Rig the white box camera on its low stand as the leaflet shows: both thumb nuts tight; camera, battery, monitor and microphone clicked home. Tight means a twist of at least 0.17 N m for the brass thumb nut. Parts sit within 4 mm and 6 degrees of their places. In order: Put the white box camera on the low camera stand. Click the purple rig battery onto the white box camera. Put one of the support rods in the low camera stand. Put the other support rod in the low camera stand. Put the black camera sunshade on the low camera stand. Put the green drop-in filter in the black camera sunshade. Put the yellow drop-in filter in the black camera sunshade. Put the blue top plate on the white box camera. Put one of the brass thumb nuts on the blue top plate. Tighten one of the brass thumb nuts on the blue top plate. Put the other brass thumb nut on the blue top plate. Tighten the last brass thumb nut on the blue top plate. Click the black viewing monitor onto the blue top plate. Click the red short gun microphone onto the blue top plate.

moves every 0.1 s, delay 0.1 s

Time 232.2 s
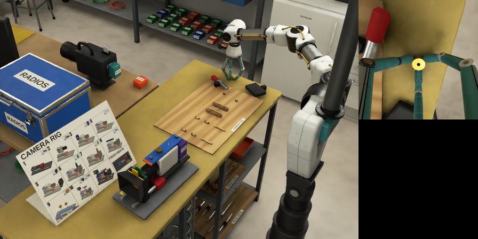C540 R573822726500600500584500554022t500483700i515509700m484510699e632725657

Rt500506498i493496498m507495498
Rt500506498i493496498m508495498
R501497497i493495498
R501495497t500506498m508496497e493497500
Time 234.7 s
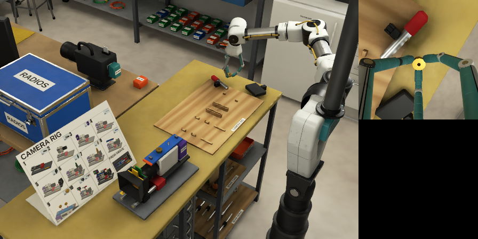C540 R568810714494599516554490583019t500485699i514508699m486509699e653718657

R481488448518457500500
R481488449519458499500
R481488449519458498500
R481488450519458497500
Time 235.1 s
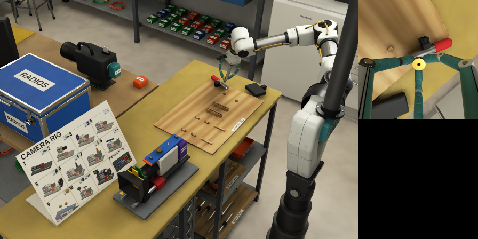C540 R561806699483594530512471595019t500485699i514508699m486509699e662719656

R481487451519458495500e512501498
R481486452519459494500e508500498
R481485453519459492500e504497500
R481485453519460491500e499498500
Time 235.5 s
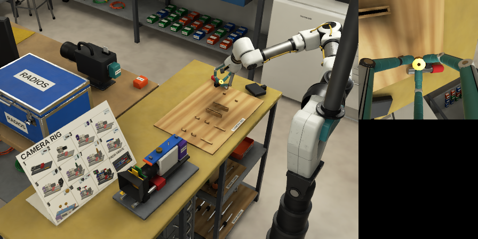C540 R554802685472588539469453583019t500485699i514508699m486509699e664719655

R481484454518459489500e495495500
R481484453517459488500
R480484453515458486500
R480484453514458485500
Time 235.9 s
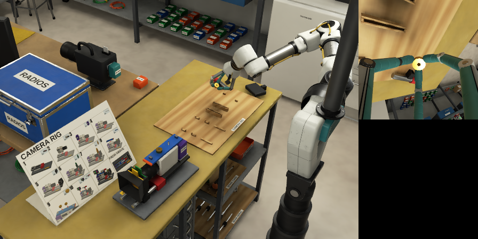C540 R548798671464583542433446550019t500485699i514508699m486509699e661717656

R479483453514458484500
R479483453514458484500e479483502
R480483454515458485500e478487501
R480483454515459485500e478490502
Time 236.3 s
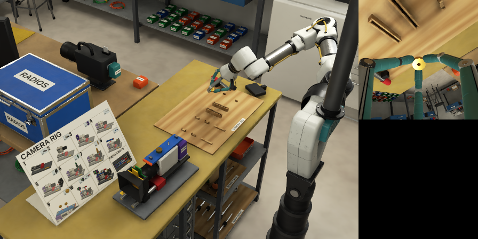C540 R541793657460584537411455505019t500485699i514508699m486509699e654713657

R480484454515459486500e477489501
R480484454515459487500
R479483454516458488500
R480483454516458488500t500506499i489494496m511496496
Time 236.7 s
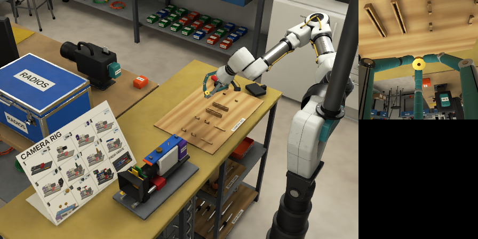C540 R534788643457584532413471459019t500485699i514508699m486509699e646708657

R480483454516458488500
R480484454516458489500e472477494
R480484454517458490500e471475492
R480484455517457490500e472474491
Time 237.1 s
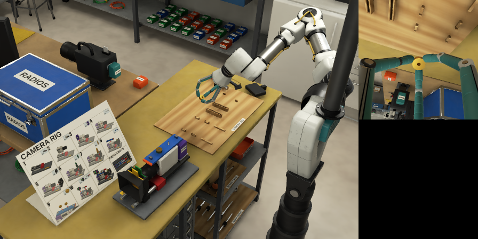C540 R528783628454585527439491421019t500484699i515507699m487509699e636701655

R480483455518458491500m509495497e472474490
R480484455518458491500e471474488
R480484455518458492500e472473486
R480484455517458491500
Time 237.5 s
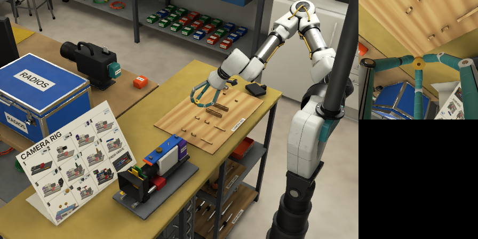C540 R521779614451585521480513403019t500484699i515507699m486509699e625692651

R480483456516458490500
R479483456515458488500
R479483456514458486500
R478484456514458485500
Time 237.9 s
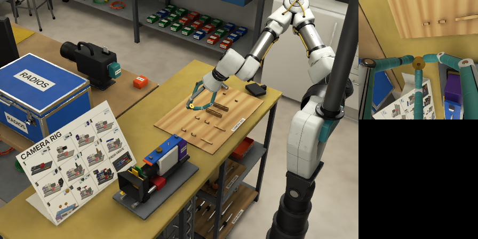C540 R515774600453587514527530408019t500484699i515507699m486509699e615682644

R478485455513458484500
R477488454512457484500i488496496m509495497e458478467
R477491453510457483500e455484466
R476494452509457483500
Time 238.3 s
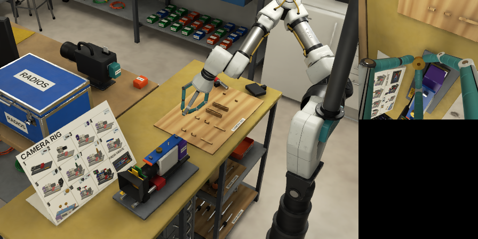C540 R509771586463593508569533435019t500485699i514508699m486509699e601674633

R476497451508457483500
R475498450507456483500
R475498450506456483500
R476499451506456483500i489494496e446518458
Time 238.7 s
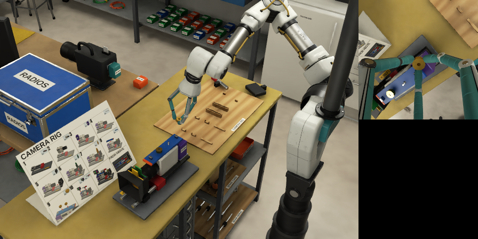C540 R502770571479598503595521477019t500485699i514508699m486509699e584676622

R477500453504458483500e448521456
R479503456503461485500e452522456
R483507464502468488500
R488511474501477492500
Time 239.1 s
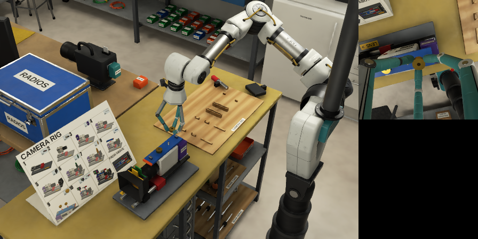C540 R496771557496600502598503521019t500485699i514508699m486509699e569682609

R494512485500486495500
R498510492
hold
R500503498
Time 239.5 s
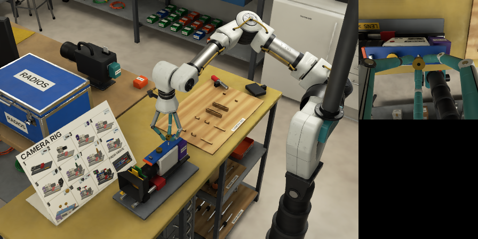C540 R494774552502600502593497537019t500485699i514508699m486509699e565686605

hold
hold
hold
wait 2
Ri489493496m510496497
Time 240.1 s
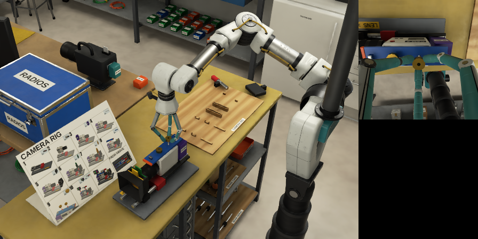C540 R494775552502600502593498537019t500485699i514508699m486509699e565686605

R500500499
hold
hold
R501500500
R501501500500500501500
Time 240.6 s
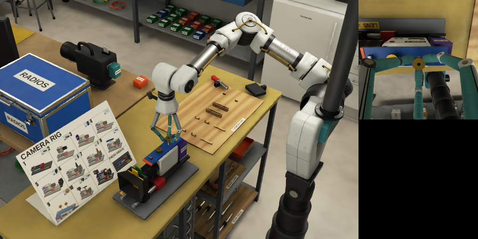C540 R493775553502600502593498537019t500485699i515507699m486509699e565687605

R502503500500500502500
R501504500500500503500
R501505500
R501506499
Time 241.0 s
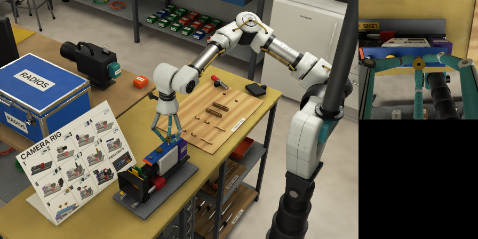C540 R494776553500600502593500537019t500485699i515507699m486509699e566687607

R501505499
R500504499
R500503499i488495496m509495497
hold
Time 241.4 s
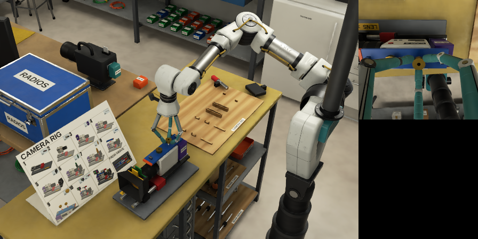C540 R494778553499600502593500537019t500485699i514507699m486509699e565688607

hold
hold
hold
R501500498
R501501498
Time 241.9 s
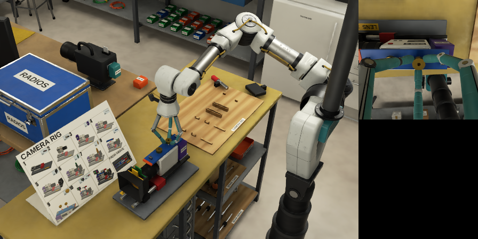C540 R494779553499600502593500537019t500485699i514508699m486509699e565688607

R501502498
R501503498500504500500e499498497
R501502498500522500500e500494495
R501501498500543501500
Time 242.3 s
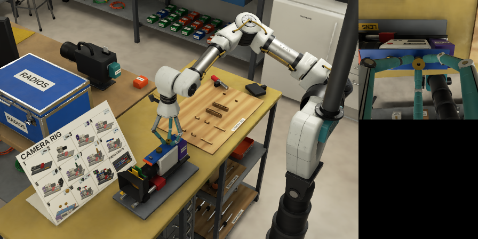C540 R494780553499600502594500535019t500484700i514508699m486508699e565687607

R501500498500559501500e501485489
R501500498500568501500
R500500498500571501500e502480484
R501500498500572501500
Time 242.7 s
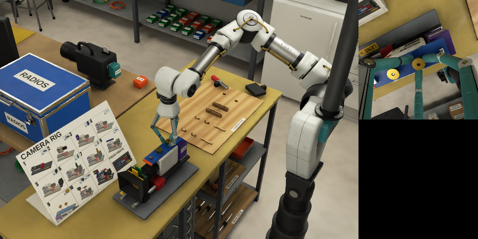C540 R494780553499600502597501475019t500484700i515507699m487509699e566682603

R501500498499572502500e503478482
R501500498499572502500
R500500498499572502500e503479479
R500500498500572501500
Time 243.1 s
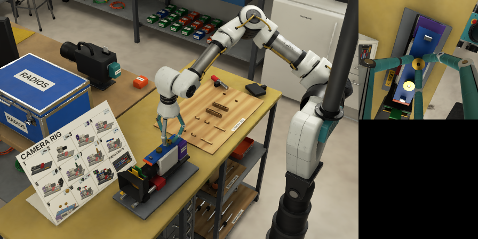C540 R494780553499600502552502414019t500484700i515507699m487509699e567675598

R500500498500572501500e502479474
R500500498500573501500
R500500498500573502500t501508497i488497496m507495497e502486481
R500500498499573502500e501494490
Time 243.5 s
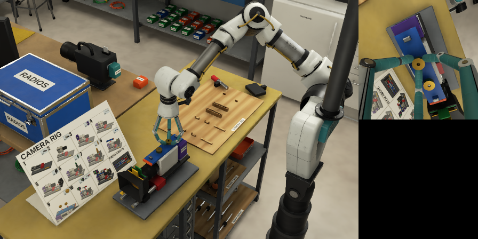C540 R494780553500600502476502403019t500484700i514507699m486509699e568669590

R500500498499572502500e500498496
R499499498499572502500e499500499
R499499498500572502500e498503502
R499499498500572502500
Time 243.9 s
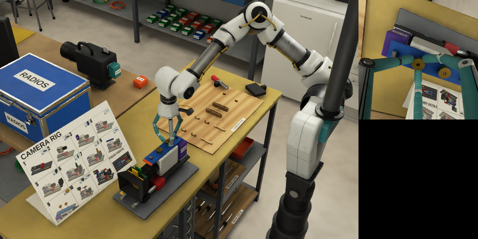C540 R494780553499600502415500448019t500484699i514507698m485508699e568668589

R499499498499572502500e499501499
R499499499499572502500e499502501
R500500499499573502500e499504505
R500499499499573502500e498503503
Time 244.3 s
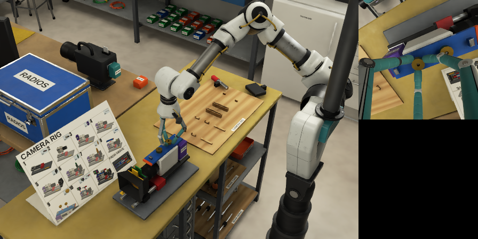C540 R494780553499600502403499522019t500484699i513507698m485508699e568668589

R500499499500573501500e499502501
R500499499500572501500e499501500
R500500499500572502500t500506499i491496497m508496498e499500499
R500499499500572502500t500505499i493497498m506497498e500500499
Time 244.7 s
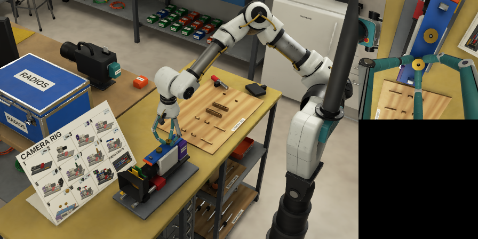C540 R494780553500600502447498585019t500484699i513508698m485509699e568668589

R500499499500572502500
R500499499499569502500
R500499499500551501500
R500499499500530501500
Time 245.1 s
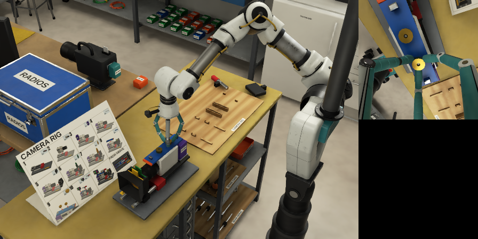C540 R494780553499600502520498598020t500484699i514507699m485509699e569666586

hold
hold
R501500499
hold
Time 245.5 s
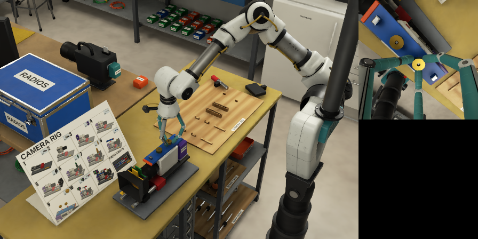C540 R494780553499600502537498593020t500484699i514507699m485509699e569665585

hold
R501500499499500499500t500504499i494498498m505497499
R501500500499497499500t500501500i498499500m502499500
R501500500499478499500t500499500i501500500m499500500e497509513
R501500500499457499500t500499500i501501500m499501500
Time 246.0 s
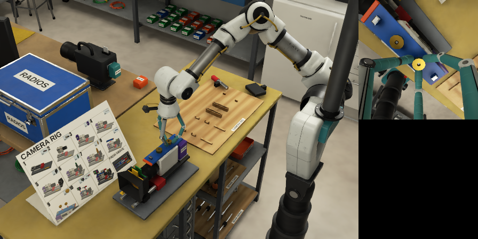C540 R494780553500600501535499594021t500483700i515508699m485509699e569666586

R501500500500439499500t500498500i501501500m498501500e496519527
R500500499500431499500t500498500i502501500m498502500
R500499499500428500500t500497500i502501500e495523527
R501499498500427499500m500500499
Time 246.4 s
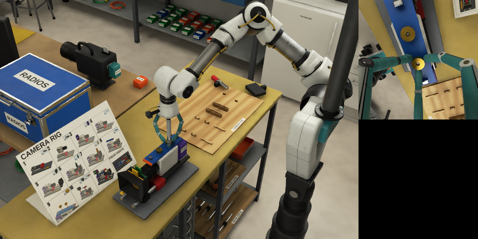C540 R494780553500600501474499597026t500481700i517509699m483511699e568672594

R500499499500427500500t500498500i501501500m499500500e496524523
R500500499500427499500i501501500
R500500499500427499500e496524519
R501499498500427499500
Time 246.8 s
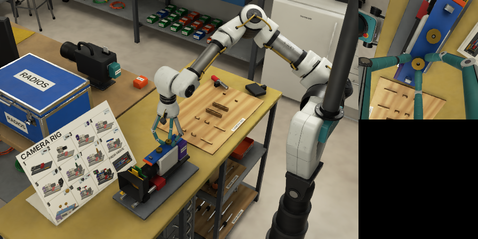C540 R494780553500600501413500550030t500478700i518510699m482511699e567679601

R500499498500427500500e497522516
R500499498500426500500
R500499499500426500500e496522512
R500499499500426499500
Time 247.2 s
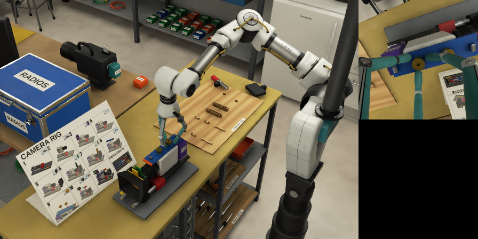C540 R494780553500600501404500473030t500478700i519511699m482511699e566686606

R501500498500427499500e497519509
R501500498500427499500
R500499499500427500500
R500499499500426500500e497518507
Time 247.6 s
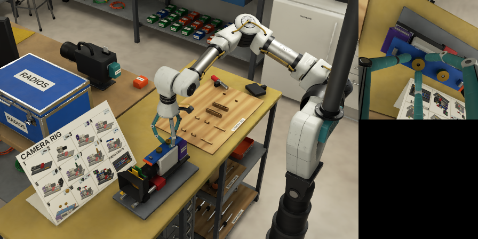C540 R494780553500600500452501412030t500478700i519511699m482511699e565692609

R500499499500426500500
R500499498501426500500
R501499498501427500500e497516504
R501500498500427500500
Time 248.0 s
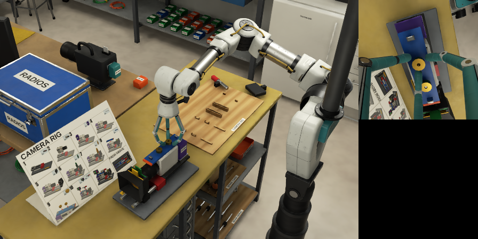C540 R494780553500600500529500404030t500478700i519511699m482511699e564698612

R500499499500427499500e498513503
R500500498500426499500
R500499499501426500500e498511502
R500500498500426500500t500503500i498499500m501499501
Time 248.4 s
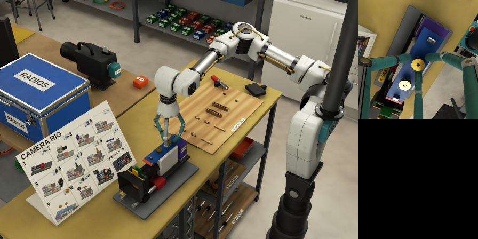C540 R494780553500600500588500453030t500478700i519511699m482511699e563702612

R501499499500426500500t500505500i496498500m503498501
R501499499500430500500t500505500i496498500m504498500e498512502
R500499498500449500500t500504500i496498500m504497500
R501499498500474500500t500504498i495497498m505497498
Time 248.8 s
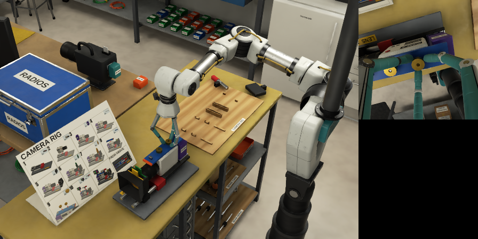C540 R494780553500600500596500529022t500483700i515509699m484509700e563705613

R501499498500510500500t500508497i491495497m511494496
R501499498500541500500t500508497e500494498
R501499498500562500500
R501499498501572500500i491497497e501486496
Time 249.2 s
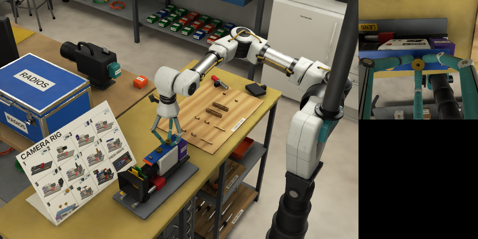C540 R494780553500600500598500519019t500484699i514507699m486509699e563704613

R501499499501575500500t500505499i493499498m505495498
R500499499501577501500i493500498
R500499499500577501500e501486496
R500499498500577501500t500506498i492498497m507494497
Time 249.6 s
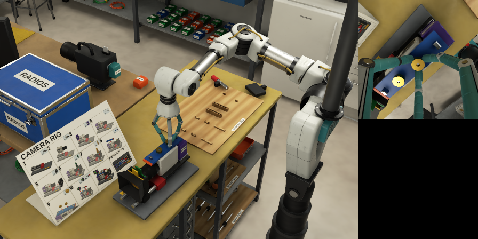C540 R494780553500600501582500443020t500484699i514507699m486509699e564700612

R500498498500577501500t500507498i491497497m509493497
R500498498500577500500i490497497m509493496e502484494
R500498498500577500500
R500498499500577500500
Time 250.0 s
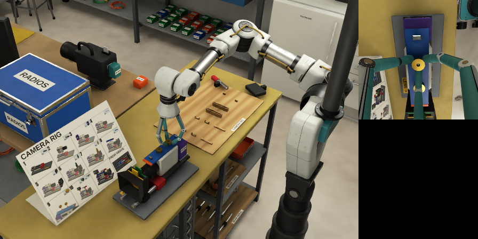C540 R494780553500600501513501401019t500484699i514508699m486509699e564695610

R500499498500577501500t500505498i492498497m507493497e502483493
R500498499500577501500t500506498i490498497m508493497
R500498499500576501500t500507498i490497497e502480490
R500498499500577501500
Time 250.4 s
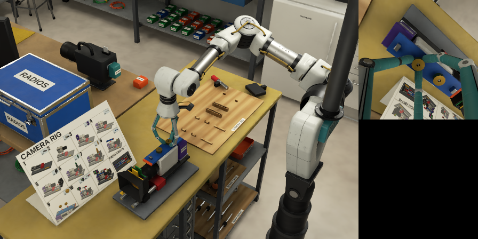C540 R494780553500600501436500423019t500484699i514508699m486509699e565689608

R500498499500577500500e503479488
R500498499500577500500
R500498499500577500500e502479485
R500498499501577501500
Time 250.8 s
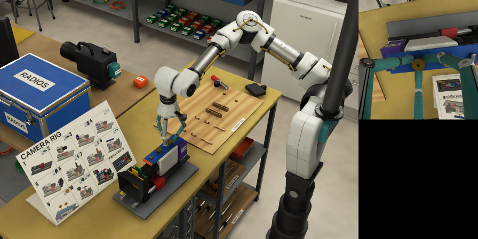C540 R494780553500600500400500495019t500484699i514507699m486509699e566683604

R500498499501577501500e503477481
R500498499501576501500
R501498499500576501500i489498497m508492497e503476478
R501498500500577501500
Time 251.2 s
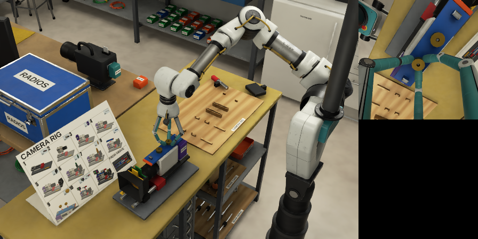C540 R494780553500600501429499570019t500484699i514507699m486509699e567676598

R501498499500577501500e504476473
R501498499500577500500
R501498499500577500500e503478467
R501498499500573500500
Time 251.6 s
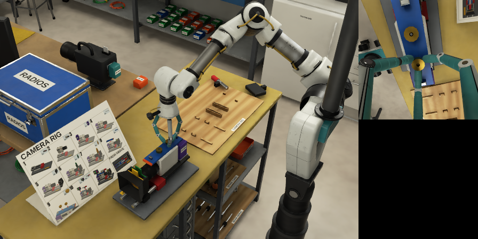C540 R494780553500600501504499600019t500484699i514508699m486508699e568668590

R501498499501554501500
hold
R501498499500513500500t500506498i491499497m508494496
R501498499500504500500i491498497m509493496
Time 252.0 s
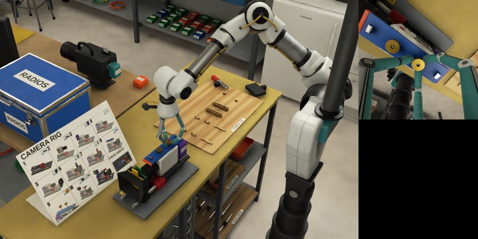C540 R494780553500600501556499583019t500484699i513508699m485508699e569664583

hold
hold
Rt500505499i493498498m507495498
R502498498500497500500t500502499i498499499m502498499
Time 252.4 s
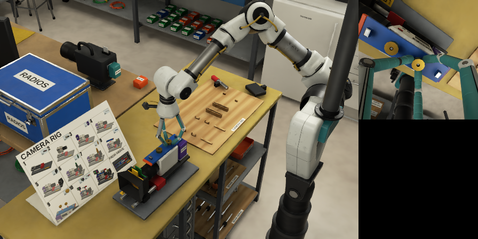C540 R494780553500600501558499582020t500484699i513508699m485508699e569664583

R502498498500478500500t500499500i501500500m499500500
R502498498500455500500t500499500i501501500m499501500e497513521
R502498499500437500500t500498500i501501500m498501500
R501499500500428499500t500497500i501501500m498502500e496523531
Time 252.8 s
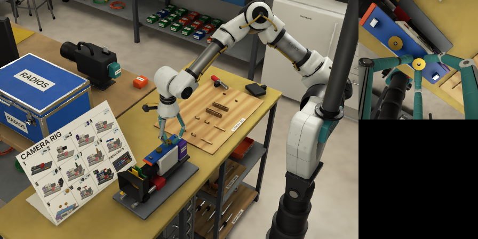C540 R494780553500600501525499597024t500482699i516510699m484509699e569667588

R500499499500426499500i502501500m498501500
R500499499500425499500e495526527
R500499499500424500500
R500499499500424500500t500499500i501500500e496525524
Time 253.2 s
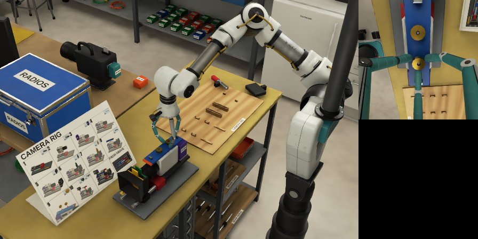C540 R494780553500600501447499585028t500480699i517511699m482510700e567674597

R501500499500424500500m499501500
R500500498500424499500i501500500e495524517
R500500498500424499500t500499500
R500499499500424499500e496523514
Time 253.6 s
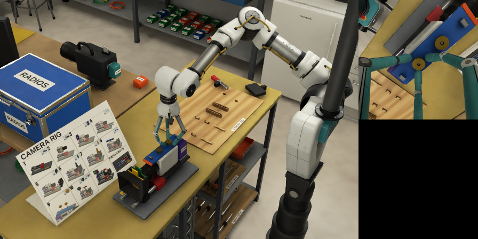C540 R494780553500600501402500519030t500479699i518511699m481511700e566682604

R500499499500424500500
R500499499500424500500e497521512
R501499498500424500500
R500499498501424499500
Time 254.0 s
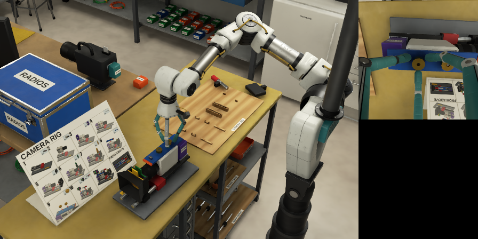C540 R494780553500600500419500441031t500478699i518511699m481511700e565689608

R501499498500424499500e497520508
R500500499500424499500
R500499499500424500500e498517507
R500499498500423500500
